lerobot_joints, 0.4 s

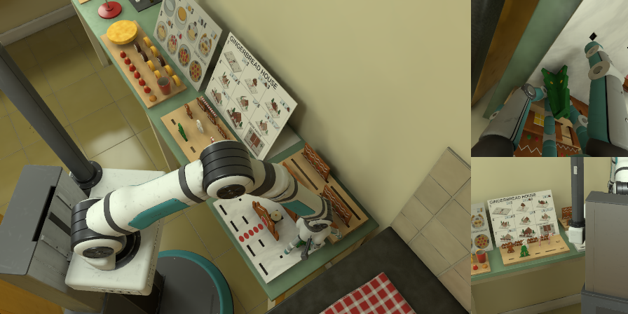R joints -15 57 94 11 28 -104, 592 168 58, 0 9 -100, -34 94 9, 7, tips 0 -11 147, 89 -29 145, 8 9 147, -7 9 147, -89 -29 145. Torso joints 865. Base. Camera 463 -302 1370, -9 50 -86, 99 9 -6
{"j1.pos": -15.2, "j2.pos": 56.7, "j3.pos": 94.1, "j4.pos": 10.9, "j5.pos": 28.0, "j6.pos": -104.2, "grip.pos": 4, "thumb_x.pos": 0.0, "thumb_y.pos": -10.5, "thumb_z.pos": 146.6, "index_x.pos": 89.3, "index_y.pos": -29.1, "index_z.pos": 145.2, "middle_x.pos": 7.8, "middle_y.pos": 8.9, "middle_z.pos": 147.2, "ring_x.pos": -7.0, "ring_y.pos": 9.1, "ring_z.pos": 146.9, "little_x.pos": -89.1, "little_y.pos": -28.9, "little_z.pos": 144.9, "t1.pos": 865.5, "forward.pos": 0.0, "left.pos": 0.0, "turn_left.pos": 0.0}

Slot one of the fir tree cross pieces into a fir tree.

{"j1.pos": -15.2, "j2.pos": 56.7, "j3.pos": 94.1, "j4.pos": 10.9, "j5.pos": 28.0, "j6.pos": -104.2, "grip.pos": 9, "thumb_x.pos": 0.0, "thumb_y.pos": -15.6, "thumb_z.pos": 146.1, "index_x.pos": 93.2, "index_y.pos": -30.6, "index_z.pos": 143.2, "middle_x.pos": 10.0, "middle_y.pos": 12.7, "middle_z.pos": 146.7, "ring_x.pos": -9.7, "ring_y.pos": 12.5, "ring_z.pos": 146.3, "little_x.pos": -93.0, "little_y.pos": -30.4, "little_z.pos": 143.0, "t1.pos": 865.5, "forward.pos": -0.1, "left.pos": 0.2, "turn_left.pos": 0.0}
